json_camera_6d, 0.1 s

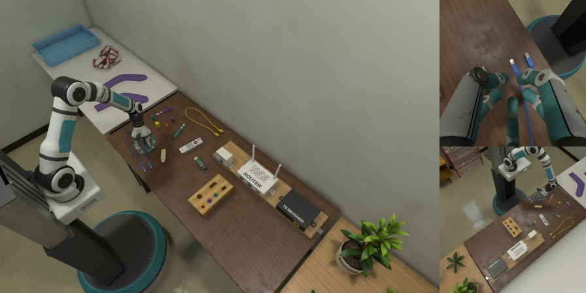R -421 22 1506, 16 91 38, -70 -17 70, 31, tips 0 -23 147, 22 -7 147, 14 19 147, -14 19 147, -22 -7 147. Base. Camera 2049, -5 -60 -80
{"arm": {"position": [-0.421, 0.022, 1.506], "rotation": [-0.700, 0.375, -0.608, -0.697, -0.174, 0.695], "gripper": 0.031, "thumb": [0.000, -0.023, 0.147], "index": [0.022, -0.007, 0.147], "middle": [0.014, 0.019, 0.147], "ring": [-0.014, 0.019, 0.147], "little": [-0.022, -0.007, 0.147]}, "base": [0.000, 0.000, 0.000]}

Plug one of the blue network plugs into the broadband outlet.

{"arm": {"position": [-0.429, 0.023, 1.515], "rotation": [-0.723, 0.359, -0.590, -0.673, -0.176, 0.718], "gripper": 0.031, "thumb": [0.000, -0.023, 0.147], "index": [0.022, -0.007, 0.147], "middle": [0.014, 0.019, 0.147], "ring": [-0.014, 0.019, 0.147], "little": [-0.022, -0.007, 0.147]}, "base": [0.000, 0.000, 0.000]}
